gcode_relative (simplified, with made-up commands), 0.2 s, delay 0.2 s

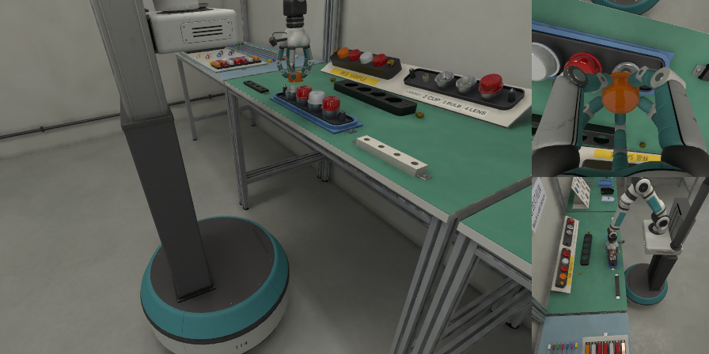R 426 88 909, 0 -1 -100, 63 78 0, 49, tips 0 -31 146, 30 -10 146, 19 27 146, -19 26 146, -30 -10 146. Base. Camera -92 -882 1167, 31 79 -53, 92 -39 -6

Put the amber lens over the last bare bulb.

G91 G1 X-0.3 Y0.9 Z-4.6 A0.0 B0.0 C0.1 S34.1
